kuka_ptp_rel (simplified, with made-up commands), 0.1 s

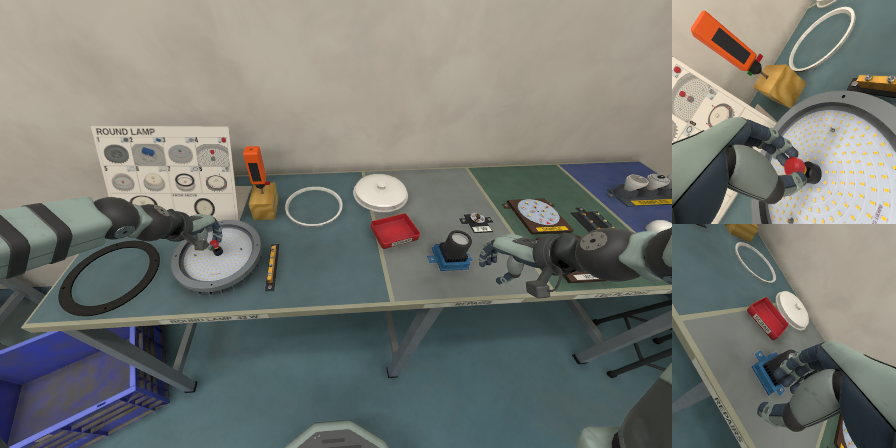R joints 159 9 -45 131 -39 -3 -46, 404 -346 1003, 0 1 -100, 97 24 0, 30, tips 12 18 105, 18 61 106, 3 60 105, -10 61 102. L joints 126 44 30 95 23 -1 -53, 584 289 924, 1 0 -100, -97 25 -1, 15, tips 13 -25 104, 20 -52 105, 6 -53 105, -8 -37 47. Torso joints 722. Base. Camera 134 -5 1455, 68 -5 -73, -7 -100 0

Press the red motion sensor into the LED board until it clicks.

L: GRIP(0.6)
